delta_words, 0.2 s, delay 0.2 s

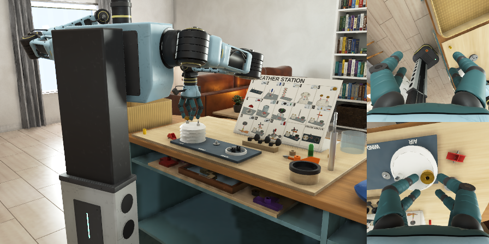R 26 307 1388, 0 100 0, -61 0 79, 33, tips 18 -25 131, 19 25 131, -19 23 131, -19 -24 131. L -356 105 1517, 0 100 0, 94 0 33, 94, tips 19 55 131, 19 -55 131, -19 -55 131, -19 55 131. Base. Camera 1292, 0 23 97, 100 2 0

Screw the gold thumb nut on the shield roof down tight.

R right 1 near 1 cw 1 close 15t500509500i500492500m500494500r500508500 L right 0 tipaway 0 open 1t500501500i500500499r500500500 B500500500
